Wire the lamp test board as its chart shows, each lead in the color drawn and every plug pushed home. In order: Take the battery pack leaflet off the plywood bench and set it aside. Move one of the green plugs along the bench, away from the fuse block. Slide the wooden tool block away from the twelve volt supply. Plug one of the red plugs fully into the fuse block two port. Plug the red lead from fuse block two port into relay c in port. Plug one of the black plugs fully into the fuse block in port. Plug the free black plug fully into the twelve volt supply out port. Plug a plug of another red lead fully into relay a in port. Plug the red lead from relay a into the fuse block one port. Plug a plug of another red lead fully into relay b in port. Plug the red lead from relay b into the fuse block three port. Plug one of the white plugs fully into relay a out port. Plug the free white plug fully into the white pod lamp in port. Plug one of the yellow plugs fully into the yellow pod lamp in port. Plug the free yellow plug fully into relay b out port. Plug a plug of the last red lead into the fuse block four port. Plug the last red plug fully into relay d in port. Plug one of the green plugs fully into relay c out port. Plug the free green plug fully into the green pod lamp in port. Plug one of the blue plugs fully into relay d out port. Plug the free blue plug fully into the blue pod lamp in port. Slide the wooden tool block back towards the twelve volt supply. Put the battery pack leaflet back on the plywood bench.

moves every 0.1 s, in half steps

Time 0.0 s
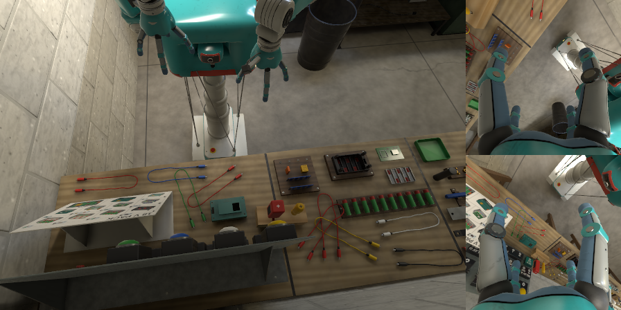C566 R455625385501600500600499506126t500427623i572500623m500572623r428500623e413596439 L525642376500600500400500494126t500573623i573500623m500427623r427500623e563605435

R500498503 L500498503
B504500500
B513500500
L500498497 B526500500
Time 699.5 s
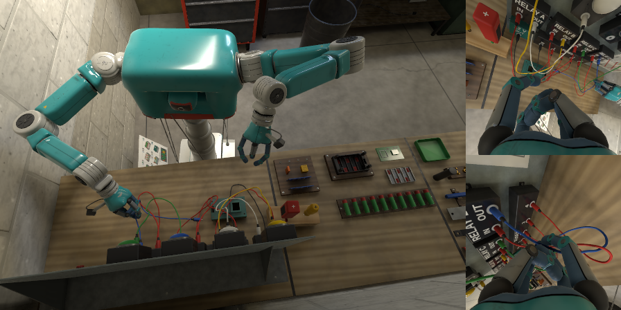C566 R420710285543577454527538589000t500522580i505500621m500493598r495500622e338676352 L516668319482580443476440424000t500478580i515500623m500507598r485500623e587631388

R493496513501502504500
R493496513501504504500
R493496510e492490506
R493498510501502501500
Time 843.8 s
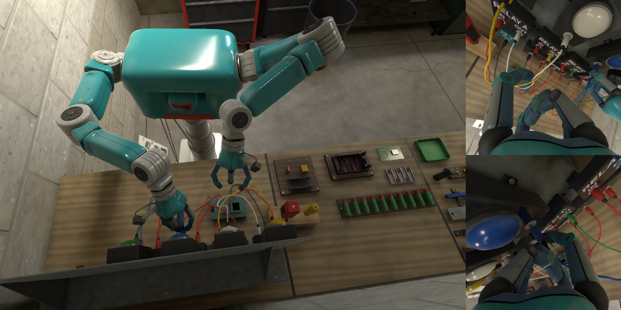C566 R467677271527578443505558581000t500522580i510500621m500493598r492500621e393650339 L500669299495580440493440421000t500478580i530500624m500508598r470500623e558610376

Ri482500488r517500488
R500496500i483500488r517500488
hold
hold
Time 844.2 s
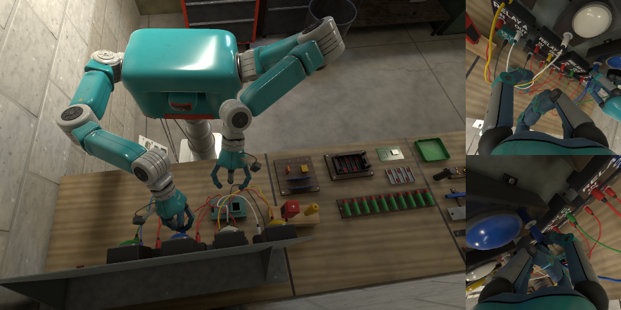C566 R467677271527578443505558581000t500522580i509500620m500492598r492500620e393650339 L500669299495580440493440421000t500478580i530500624m500508598r470500623e558610376

hold
hold
hold
hold
Ri509500499r491500499
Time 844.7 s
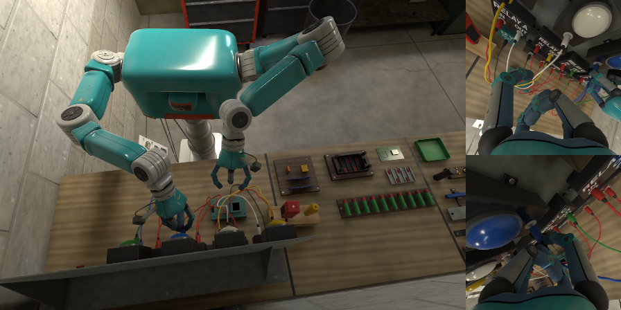C566 R467677271527578443505558581000t500522580i509500620m500493598r492500620e393650339 L500669299495580440493440421000t500478580i530500624m500508598r470500623e558610376

hold
Ri509500499r491500499
Ri507500501r493500501
Ri500500503r499500503
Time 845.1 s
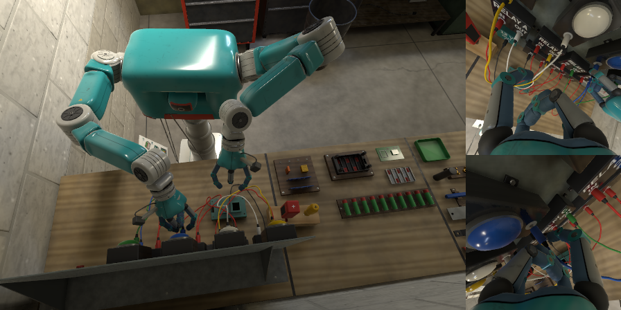C566 R467677270527577443505558581000t500522580i518500619m500492598r483500619e393650339 L500669299495580440493440421000t500478580i530500624m500508598r470500623e558610376

Ri495500502r504500502
Ri494500502r506500502
Ri496500502r503500502
Rr501500502
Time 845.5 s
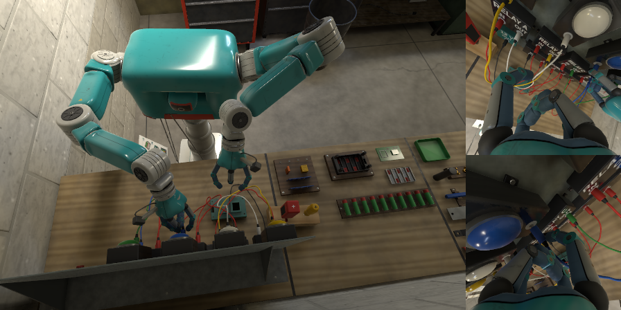C566 R467677270527577443505558581000t500522580i514500623m500493598r486500622e393650339 L500669299495580440493440421000t500478580i530500624m500508599r470500623e558610376

hold
hold
R500500503
R500502503500498500500
R500502503
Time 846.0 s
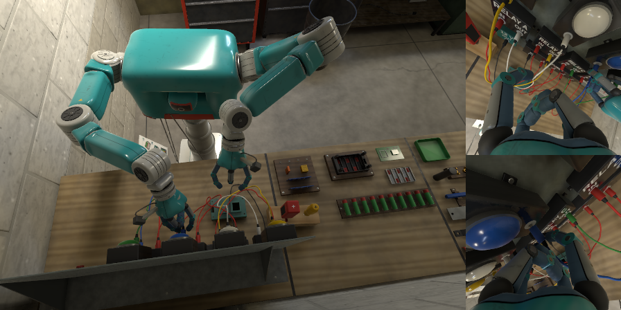C566 R467678271527578443504558581000t500522580i513500623m500492598r486500623e393651339 L500669299495580440493440421000t500478580i530500624m500508598r470500623e558610376

hold
hold
Ri490500498r509500499
Ri482500489r518500489
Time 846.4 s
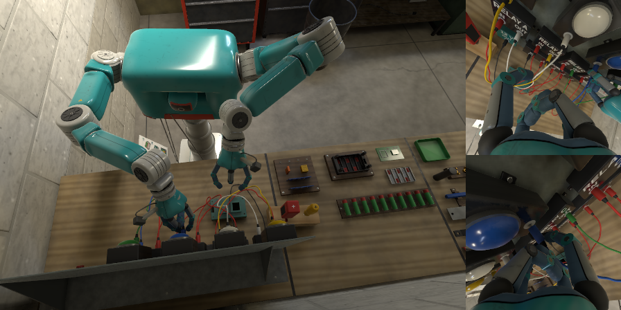C566 R467678271527578443504558581000t500522580i511500623m500492598r489500623e392651339 L500669299495580440493440421000t500478580i530500624m500508598r470500623e558610376

Ri490500495r518500489
Ri487500492r518500488
Ri482500488r518500488
Ri482500488r517500488
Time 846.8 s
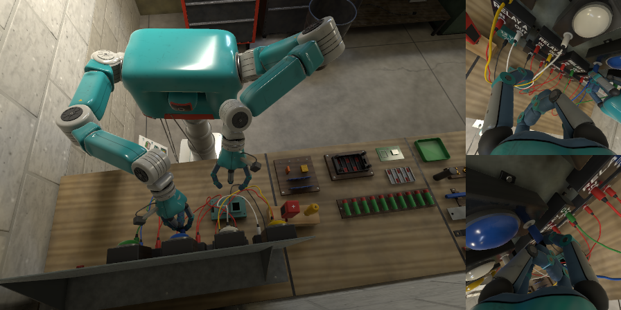C566 R467678271527578443504558581000t500522580i508500621m500492598r493500621e392651339 L500669299495580440493440421000t500478580i530500624m500508598r470500623e558610376

Ri483500488
Ri484500489
hold
Rr517500488
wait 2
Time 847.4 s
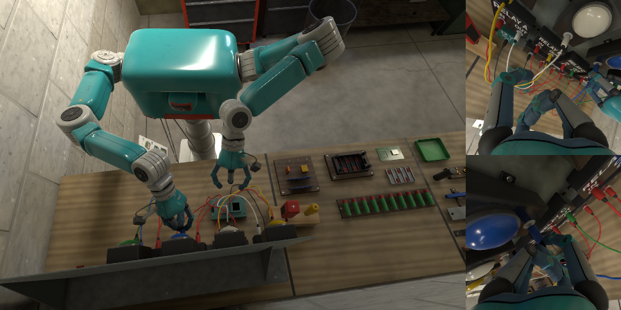C566 R467678271527578443504558581000t500522580i507500621m500492598r493500620e392651339 L500669299495580440493440421000t500478580i530500624m500508598r470500623e558610376

R500496497
R503496494499502499500
R501496493500502492500
R498498490501502484500
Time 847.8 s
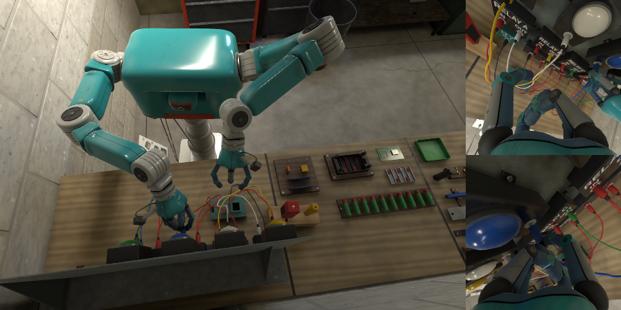C566 R467678271530577443507558581000t500522580i507500620m500492598r493500620e392651339 L500668300495580440493440421000t500478580i530500624m500508598r470500623e558610376

R497498489501500482500
R497498489501500482500
hold
hold
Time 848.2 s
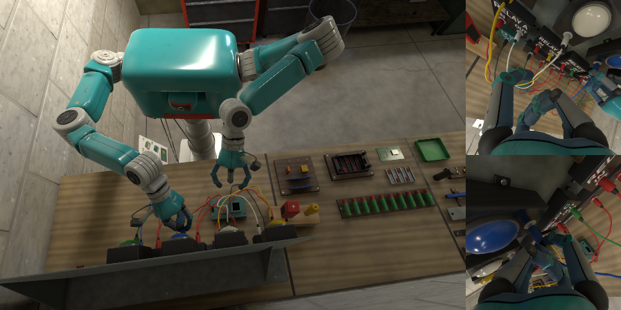C566 R467678271537574444512556582000t500522580i507500620m500492597r493500620e388654338 L500668300495580440493440421000t500478580i530500624m500508598r470500623e558610376

R498496490499500499500
hold
R498498490499502496500
R497498489500502489500
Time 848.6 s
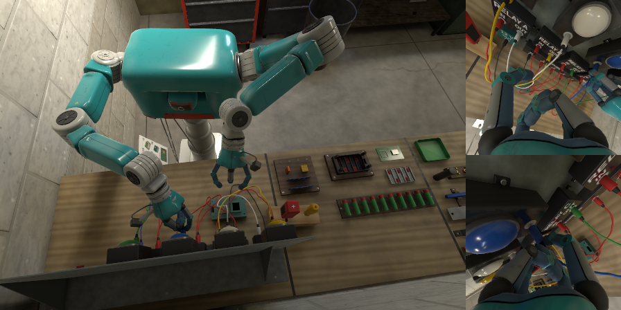C566 R468678271538574444513556582000t500522580i507500620m500492598r493500620e388654338 L500668300495580440493440421000t500478580i530500624m500508599r470500623e558610376

R496498487501500482500
R494498486500500492500
R497498486497500506500
R500496486496502518500
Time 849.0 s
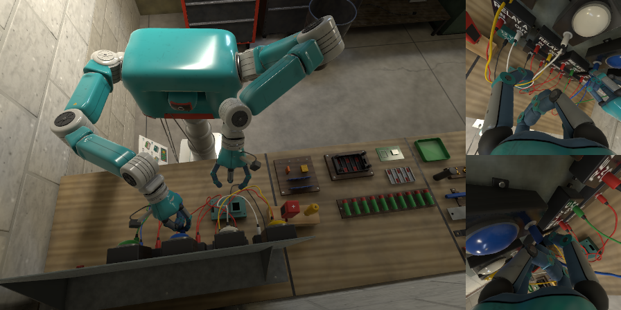C566 R467678270542572445515554583000t500522580i507500620m500492598r493500620e386655338 L500668300495580440493439421000t500478580i530500624m500508598r470500623e558610376

R498498484496502524500
R498498484496502524500
R498498484496502521500
R498498484497502514500
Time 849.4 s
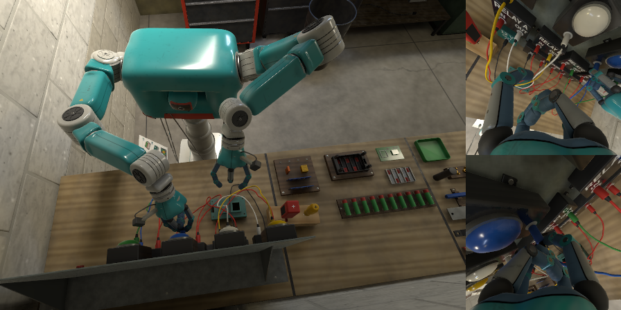C566 R467677270528577443505558581000t500522580i507500620m500492597r494500620e393651339 L500668300495580440493439421000t500478580i530500624m500508598r470500623e558610376

R497498486497500506500
hold
hold
hold
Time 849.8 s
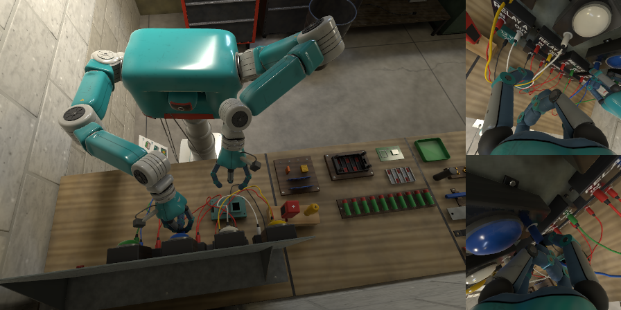C566 R467678269527578443504558581000t500522580i507500620m500492598r494500620e394651339 L500668300495580440493440421000t500478580i530500624m500508598r470500623e558610376

R498498490500502494500
R497498489500502489500
R497496486500500486500
R497496486501500487500
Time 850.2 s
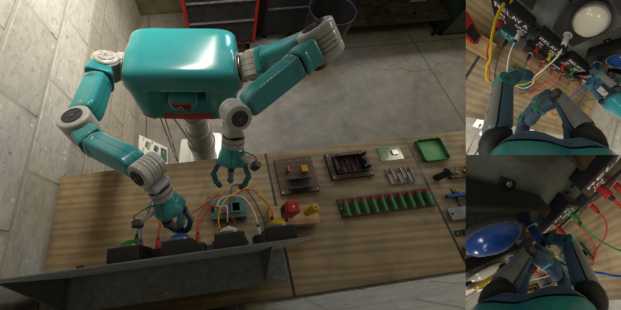C566 R467678269533576444508557582000t500522580i507500620m500492597r494500620e392652339 L500668300495580440493439421000t500478580i530500624m500508598r470500623e558610376

hold
hold
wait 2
Ri509500500r491500500
hold
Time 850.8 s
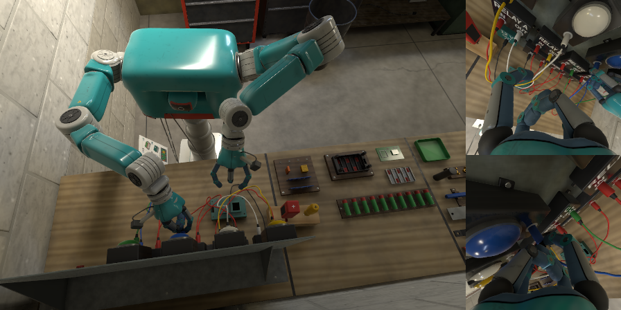C566 R467678269534576444509556582000t500522580i508500620m500492598r493500620e391653338 L500668300495580440493439421000t500478580i530500624m500508598r470500623e558610376

Ri509500499r491500500
R498498490499502499500i509500499r491500499
R500500500i506500500r492500500
Ri501500503r498500502
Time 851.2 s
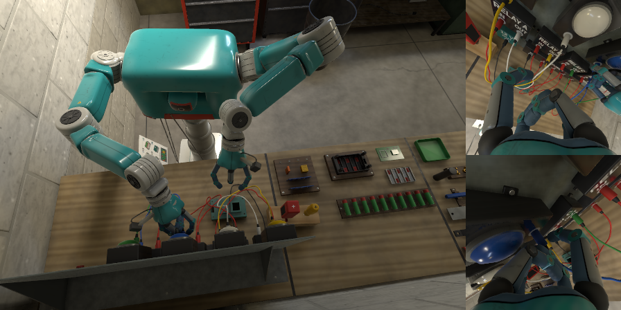C566 R467677267534575443511557582000t500522580i519500619m500492597r482500619e391653338 L500668299495580440493440421000t500478580i530500624m500508598r470500623e558610376

Ri496500502r503500503
Ri495500502r506500502
Ri497500502r504500502
hold
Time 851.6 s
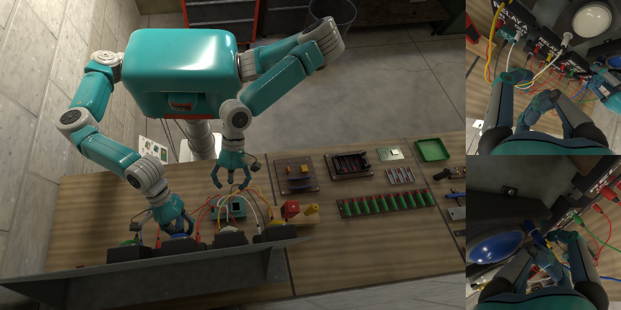C566 R467677267534575443511557582000t500522580i516500622m500493598r484500622e391653338 L500669299495580440493440421000t500478580i530500624m500508599r470500623e558610376

hold
R493486516
R486472531
R478458548499498501500
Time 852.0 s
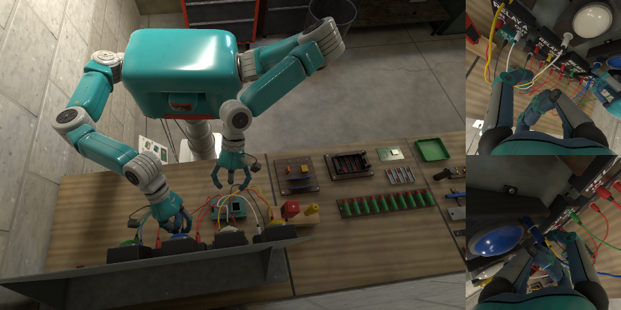C566 R466675270534575443511557582000t500522580i516500623m500492598r485500623e388652339 L500669299495580440493440421000t500478580i530500624m500508598r470500623e558610376

R472450560500498503500
R467448565500500506500
R464452565499500507500
R454456564500500508500
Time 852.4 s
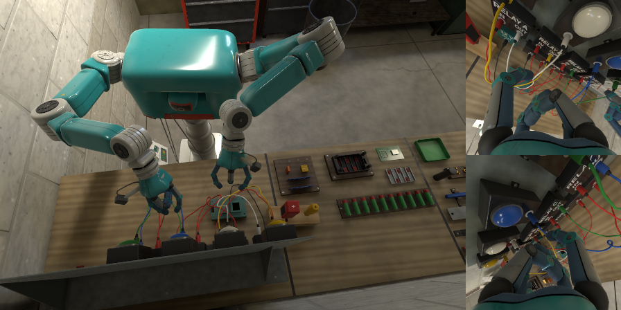C566 R460667281532576443508558581000t500522580i515500623m500492598r485500623e378645341 L500669299495580440493440421000t500478580i530500624m500508598r470500623e558610376

R444460560500502508500
R428470548500504511500
R418482532500504511500
R411492517500504511500
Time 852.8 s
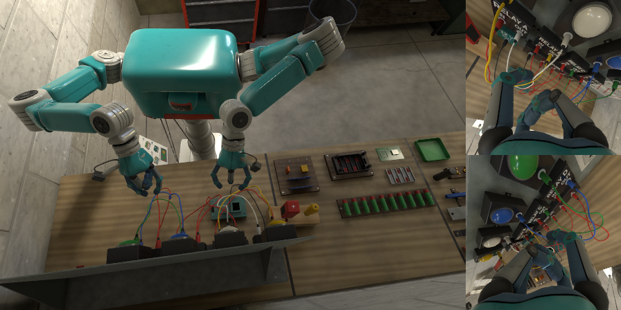C566 R444659293524578442505559581000t500522580i515500623m500493598r485500623e365640346 L500669299495580440493440421000t500478580i530500624m500508598r470500623e558610376

R408500505500506511500
R407506498500508508500
R408510497500508508500
R411516491500510508500
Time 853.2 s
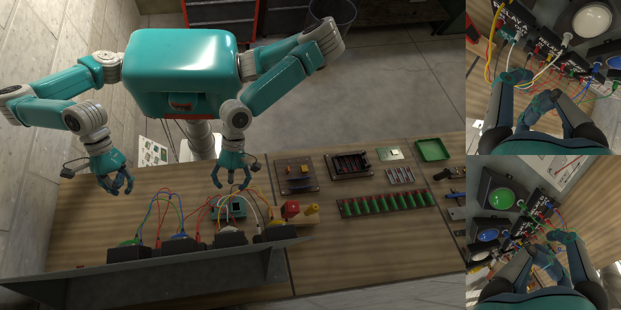C566 R424661293516579441505559580000t500522580i515500623m500492598r485500623e351641351 L500669299495580440493440421000t500478580i530500624m500508598r470500623e558610376

R415524487500510508500e452506526
R426530481500510508500e459510522
R436530480500510508500
R455522484500508506500
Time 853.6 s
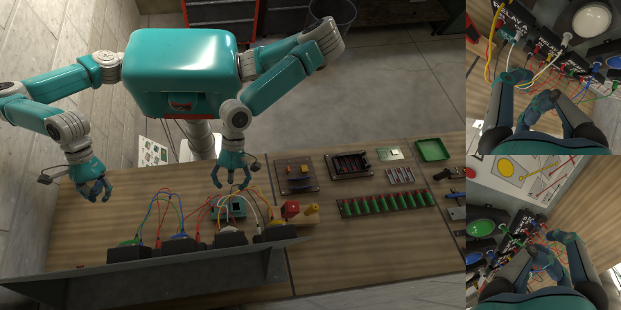C566 R407667289507580440508560580000t500522580i515500623m500493598r485500623e342644355 L500668299495580440493440421000t500478580i530500624m500508599r470500623e558610376

R473512490
R486504497499502501500
R494500500
hold
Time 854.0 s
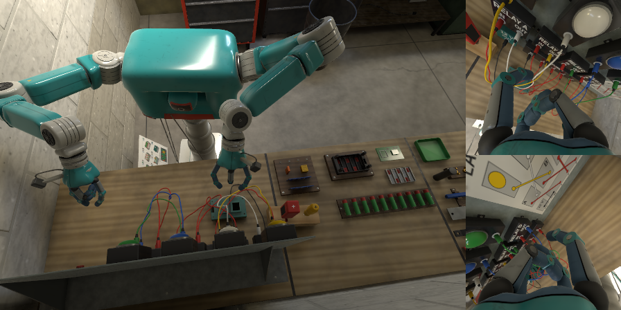C566 R403670287504579439509560579000t500522580i515500623m500493598r485500623e341645356 L500669299495580440493440421000t500478580i530500624m500508598r470500623e558610376

hold
R500498503
hold
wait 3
Li491500502r509500502
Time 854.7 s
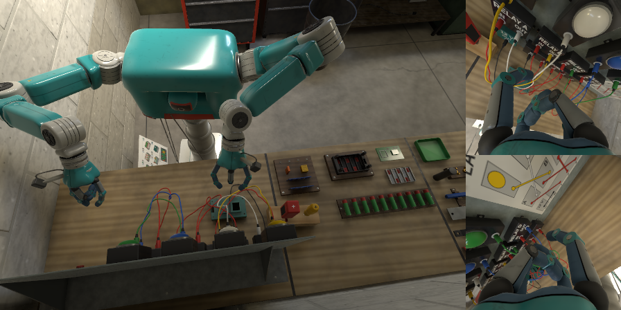C566 R403670287504579439509560579000t500522580i515500623m500493598r485500623e340645356 L500669299495580440493440421000t500478580i530500624m500508599r470500623e558610376

hold
Li491500502r509500502
Li489500500r511500500
Li487500498r513500498
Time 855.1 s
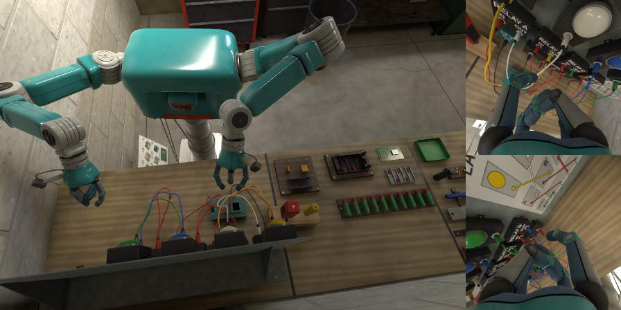C566 R403670287504579439509560579000t500522580i515500623m500492598r485500623e340645356 L500669299495580440493440421000t500478580i520500626m500508598r480500626e558610376

Li486500496r514500496
Li489500496r511500496
Li493500498r507500498
hold
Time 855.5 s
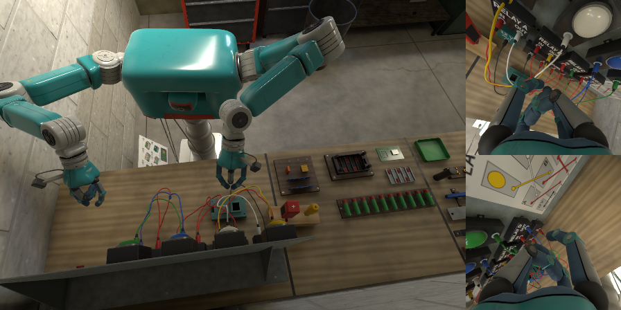C566 R403670287504579439509560579000t500522580i515500623m500493598r485500623e340645356 L500669299495580440493440421000t500478580i507500622m500508599r493500622e558610376

hold
L523494514500498506500
L548488528500496511500
L574484542502494516500
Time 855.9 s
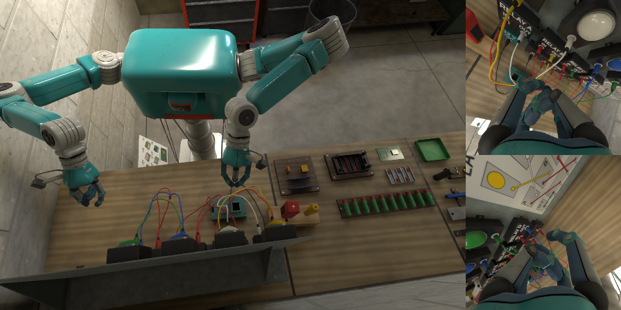C566 R403670287504579439509560579000t500522580i515500623m500493598r485500623e340645356 L505668302492580440497440420000t500478580i506500623m500508598r494500623e564612379

L591482547502492518500e604558562
L601488543500492520500e605574567
L608494533500492520500e591578570
L611500518500494517500e574576567
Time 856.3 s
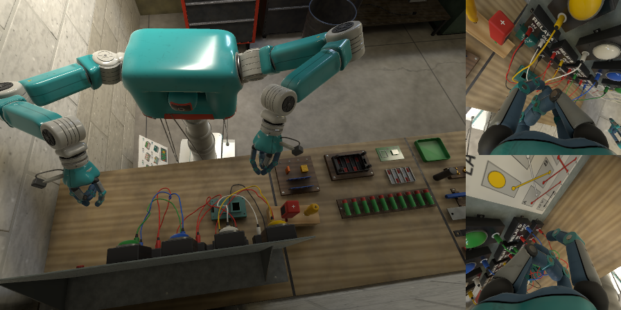C566 R403670287504579439509560579000t500522580i515500623m500492598r485500623e340645356 L526666310484578440510440420000t500478580i506500623m500508598r494500623e585626394

L609506506502494516500e556572557
L612512497502494516500e544568552
L610514493499494516500
L613514493499496516500
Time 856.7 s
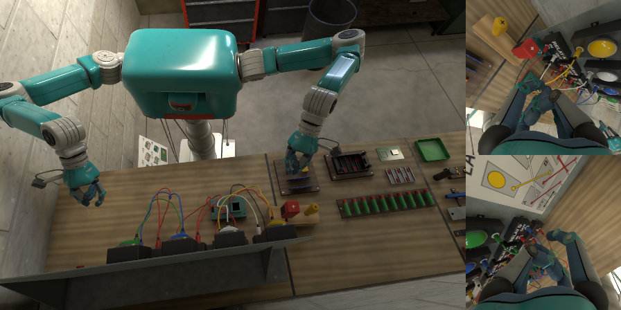C566 R403670287504579439509560579000t500522580i515500623m500493598r485500623e340645356 L549668310477576439520442421000t500478580i506500623m500508599r494500623e596641405

L612514494499496516500
L610514493500494514500
L609518492500494514500
L603532489499496516500
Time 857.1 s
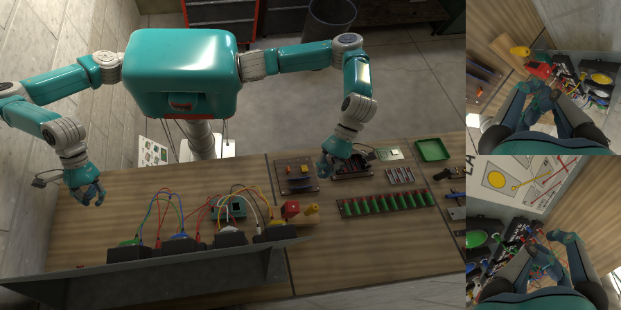C566 R403670288504579439509560579000t500522580i515500623m500492598r485500623e340645356 L570671308471573438528445422000t500478580i506500623m500508598r494500623e599649411

L593548485499496516500
L576570479499496513500
L556586474499496513500
L541596473499496513500
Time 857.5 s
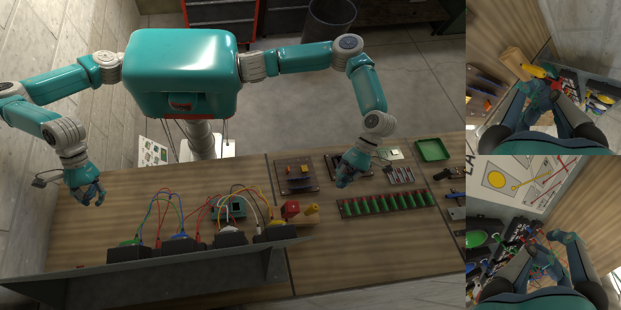C566 R403670288504579439509560579000t500522580i515500623m500493598r485500623e340645356 L589687303464568437538449423000t500478580i506500623m500508598r494500623e599649409

L534600474499496510500e497500455
L531602474499496510500e498512445
L529608473499496513500e495520436
L524608476499496510500
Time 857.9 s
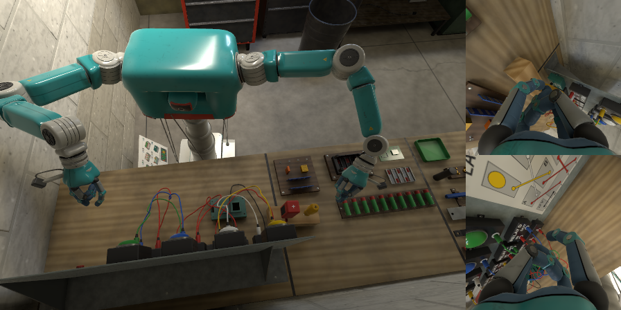C566 R403670288504579439509560579000t500522580i515500623m500493598r485500623e340645356 L596708297460565435544451424000t500478580i506500623m500508598r494500623e598650397

L517604480499498507500
L508598486499498507500
L504590490500498506500
L500580492499500504500
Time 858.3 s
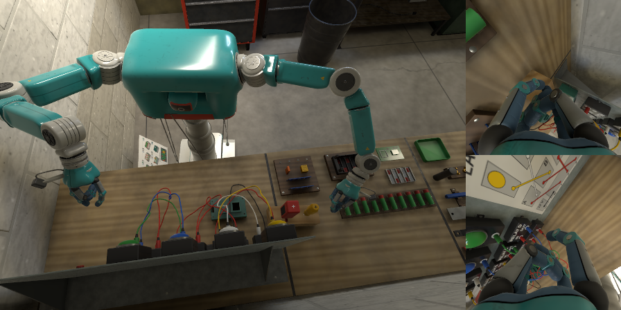C566 R403670288504579439509560579000t500522580i515500623m500492598r485500623e340645356 L599730293458562434547453425000t500478580i506500623m500508598r494500623e597660386

L494570494
L487556496500500503500
L482542496
L479522496
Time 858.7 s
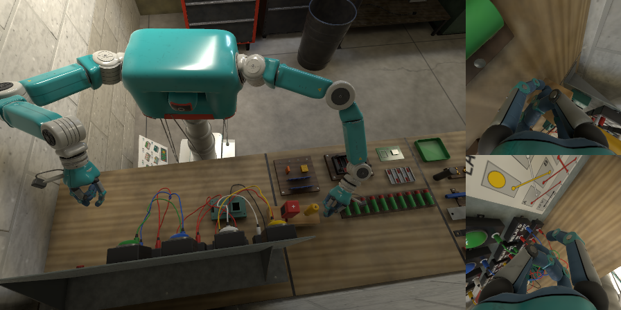C566 R403670288504579439509560579000t500522580i515500623m500493598r485500623e340645356 L596743291456561434548454425000t500478580i506500623m500508599r494500623e596669380

L480504497
L486496500
L493496501
hold
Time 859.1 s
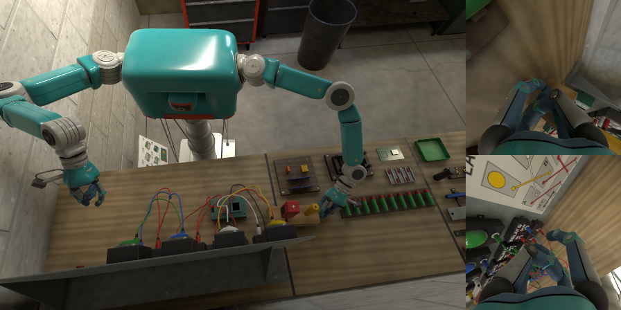C566 R403670288504579439509560579000t500522580i515500623m500492598r485500623e341645356 L594744291456561434548454425000t500478580i506500623m500508598r494500623e596669380

hold
hold
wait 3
L493496501
L484496502
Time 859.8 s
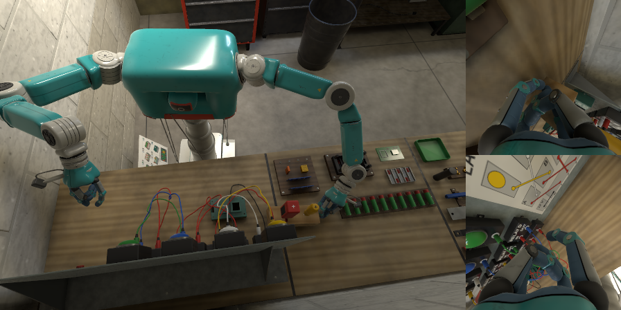C566 R403670287504579439509560579000t500522580i515500623m500493598r485500623e341645356 L593744291456561434548454425000t500478580i506500623m500508598r494500623e596668381

L480496500e499492499
L483498500e499494499
L483498500e497492497
L484498502r501500499e499494501
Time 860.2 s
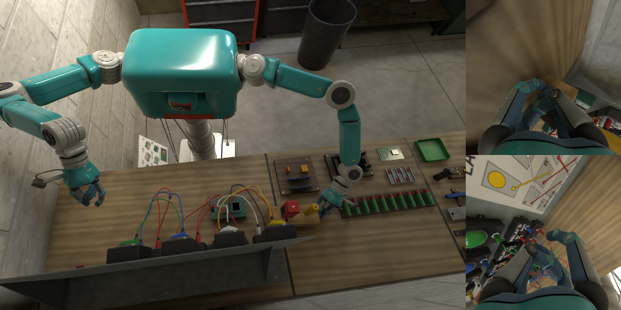C566 R403670288504579439509560579000t500522580i515500623m500492598r485500623e340645356 L590744290457561434548454426000t500478580i506500623m500508598r495500623e595667380

R499496501 L484498502i499500499
L492498500
Lr500500499
hold
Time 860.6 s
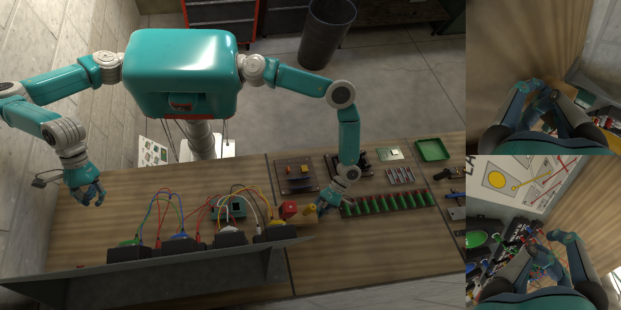C566 R403670287504579439509560579000t500522580i515500623m500493598r485500623e341645356 L588744291456561434548454425000t500478580i507500623m500508599r495500622e595667381

hold
L492498500r499500500
L487496499
L486496500r498500501
L489496500
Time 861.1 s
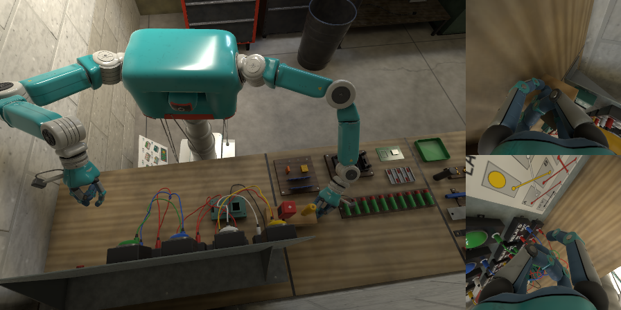C566 R403670287504579439509560579000t500522580i515500623m500492598r485500623e341645356 L587744290456561434548454425000t500478580i507500623m500508598r495500622e595666381

L492498500r498500502
Lr499500502
hold
L494498500
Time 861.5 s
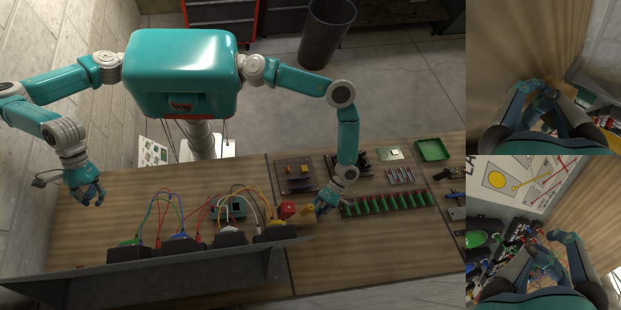C566 R403670287504579439509560579000t500522580i515500623m500493598r485500623e341645356 L586744290456561434548454426000t500478580i507500623m500508599r495500623e595666381

Lr500500499
Lr499500498
L500496500r498500498
L516490501r498500498
L534480502r498500499
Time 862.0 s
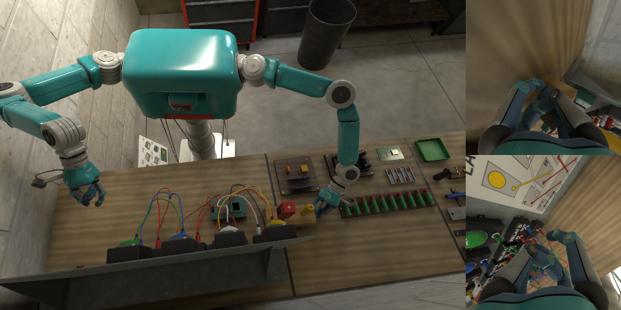C566 R403670287504579439509560579000t500522580i515500623m500493598r485500623e341645356 L588743290456561434548454425000t500478580i506500623m500508598r494500621e595666381

L545462508500498497500r500500501
L545442514r501500501
L531418519500500494500
L516402524500500492500
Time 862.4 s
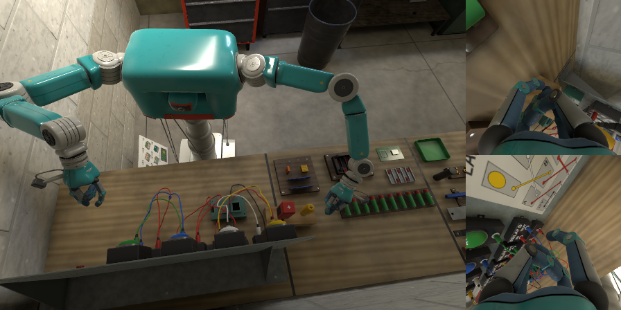C566 R403670287504579439509560579000t500522580i515500623m500492598r485500623e341645356 L596732293458562434547453426000t500478580i506500622m500508598r493500622e597660385

L503396528500500492500
L498398531501500490500r501500500
L488400536503500489500
L476404538501500487500
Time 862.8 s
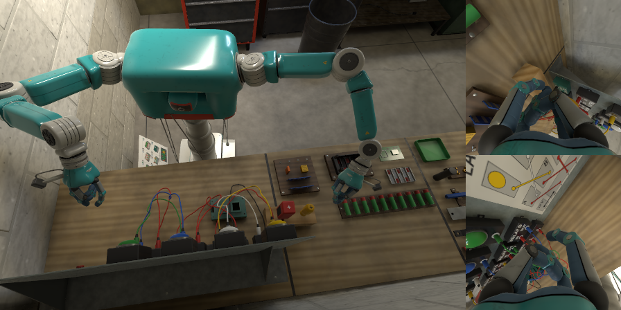C566 R403670287504579439509560579000t500522580i515500623m500493598r485500623e341645356 L596711299463566434544450425000t500478580i506500622m500508598r494500622e598651400

L467406543501502487500
L461412543503502486500
L457414544503500483500
L454418544503498483500
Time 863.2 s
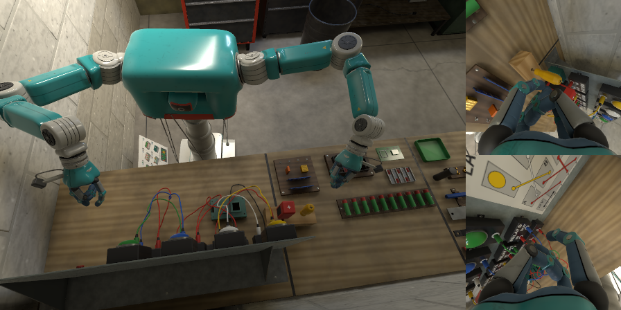C566 R403670287504579439509560579000t500522580i515500623m500492598r485500623e341645356 L588692308470570435538447424000t500478580i506500622m500508598r494500622e599651415

L445426547501498482500
L436438549503500480500
L423450550503500480500
L417462548503500480500
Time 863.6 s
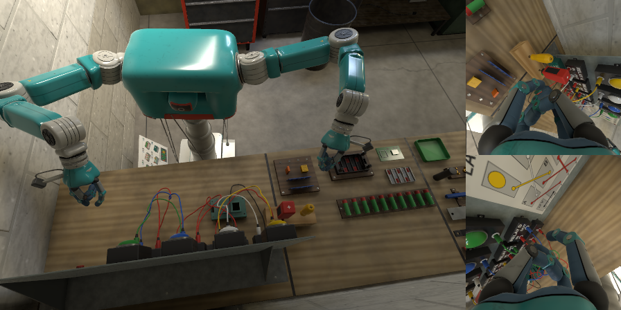C566 R403670288504579439509560579000t500522580i515500623m500493598r485500623e341645356 L574679319481575436530443424000t500478580i506500622m500508599r494500622e599652422

L423474542504500482500
L434480536503500486500
L449486526501502490500
L466490517501502493500
